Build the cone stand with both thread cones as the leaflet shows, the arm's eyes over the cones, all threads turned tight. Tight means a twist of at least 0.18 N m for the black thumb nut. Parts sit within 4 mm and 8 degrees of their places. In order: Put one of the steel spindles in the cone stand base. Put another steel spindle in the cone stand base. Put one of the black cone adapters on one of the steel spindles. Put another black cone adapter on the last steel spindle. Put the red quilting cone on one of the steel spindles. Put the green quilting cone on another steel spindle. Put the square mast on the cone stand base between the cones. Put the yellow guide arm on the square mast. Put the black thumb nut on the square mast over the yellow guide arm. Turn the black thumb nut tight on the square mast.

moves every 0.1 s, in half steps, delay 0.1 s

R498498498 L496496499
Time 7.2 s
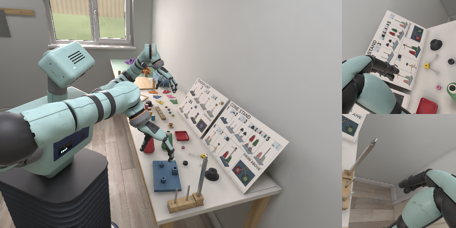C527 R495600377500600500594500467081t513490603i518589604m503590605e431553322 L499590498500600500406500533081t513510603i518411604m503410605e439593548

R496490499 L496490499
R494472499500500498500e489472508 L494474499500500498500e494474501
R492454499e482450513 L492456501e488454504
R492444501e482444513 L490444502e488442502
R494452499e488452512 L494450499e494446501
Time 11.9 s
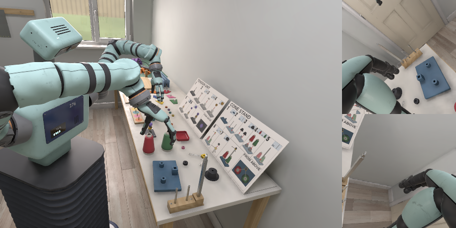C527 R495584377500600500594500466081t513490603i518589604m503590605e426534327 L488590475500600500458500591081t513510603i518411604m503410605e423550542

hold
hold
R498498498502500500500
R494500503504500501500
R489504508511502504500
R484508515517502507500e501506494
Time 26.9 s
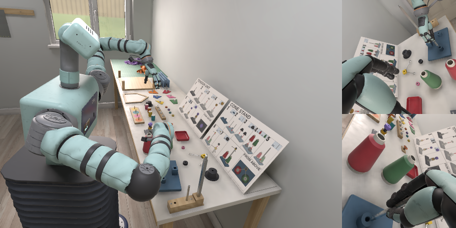C527 R502645440501600505520495598000t512532604i520543605m506545605e488596342 L479590512500600500428500569081t513510603i518411604m503410605e394550551

hold
hold
hold
R499498496
hold
hold
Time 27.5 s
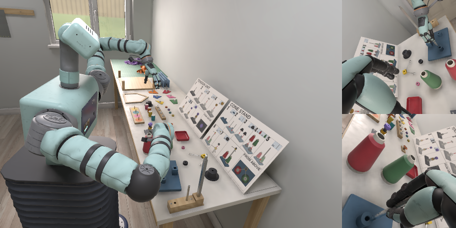C527 R502645439501600506520494598000t512532604i520543605m506545605e488596342 L479590512500600500428500569081t513510603i518411604m503410605e394550551

hold
R496498499
R492500499
R492502499
R494502499
R494502499
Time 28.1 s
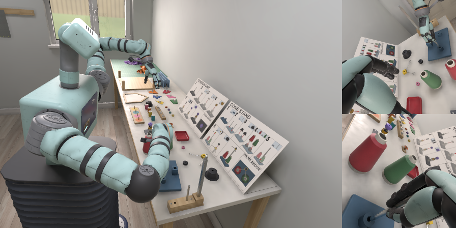C527 R501646440501600505520494598000t512532604i520543605m506545605e488597342 L479590512500600500428500569081t513510603i518411604m503410605e394550551

R496502499
R498506498
R500508498
R499506496502500500500
R497504496504500501500
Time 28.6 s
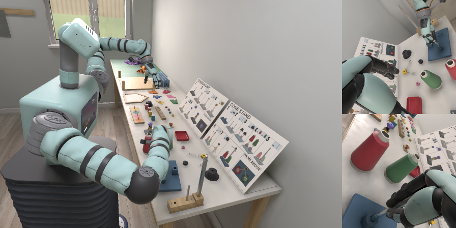C527 R501649440501600506520494598000t512532604i520543605m506545605e488598342 L479590512500600500428500569081t513510603i518411604m503410605e394550551

R497510496504500501500
R499516496504500499500
R497514496
R497510496502500500500
R498506498
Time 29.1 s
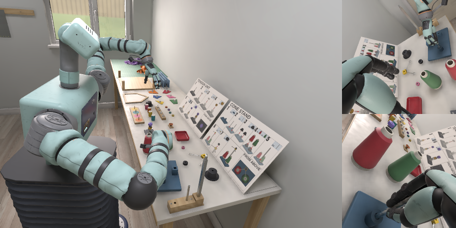C527 R501653439500600509520491598000t512532604i520543605m506545605e486602341 L479590512500600500428500569081t513510603i518411604m503410605e394550551

hold
hold
hold
Rt501504499i499498499m499498499
Rt501499500i500504500m500504500
Rt500492500i500511500m500510500
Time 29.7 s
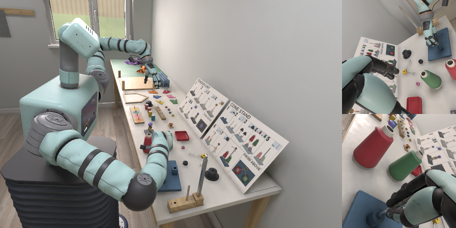C527 R501653439500600509520491598000t512532604i520543605m505545605e486603341 L479590512500600500428500569081t513510603i518411604m503410605e394550551

Rt500490501i501510500m500511501
Ri500510500
R498496498t500496500m500504500
hold
Ri500501500
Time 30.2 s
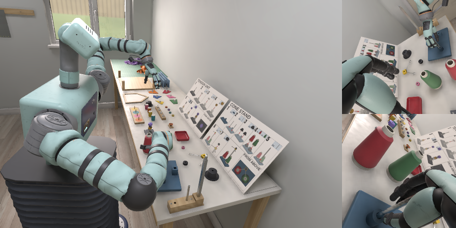C527 R501653439500600509520491598021t513522605i520556605m505556606e486602341 L479590512500600500428500569081t513510603i518411604m503410605e394550551

hold
hold
R500490498
R498478498
R498460498
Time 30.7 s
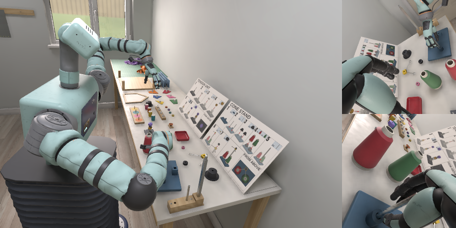C527 R501652439500600509520491598022t513522604i520557605m505557605e486601341 L479590512500600500428500569081t513510603i518411604m503410605e394550551

R498438498
R502428488500498500500
R511430472500494500500
R526450449500490500500
R540478424498486500500
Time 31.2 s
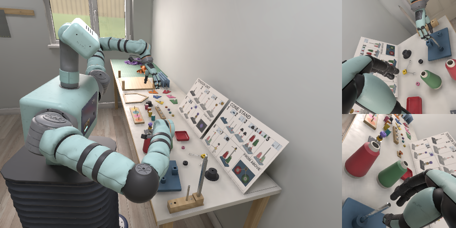C527 R502637437501600509518491598022t513522604i520557605m505557605e487591338 L479590513500600500428500569081t513510603i518411604m503410605e394550551

R548498409498482500500
R549504407498482500500
R549508407498482500500
R547508407498482498500
R547508407498482498500
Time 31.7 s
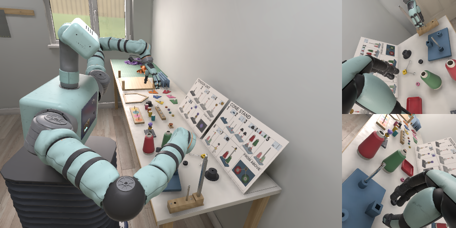C527 R515636413499600508502492600022t513522604i520557605m505557605e479591325 L479590512500600500428500569081t513510603i518411604m503410605e394550551

R548508409498482498500
R543508418498484498500
R534506436496488501500
R520504460496492501500
R507500483
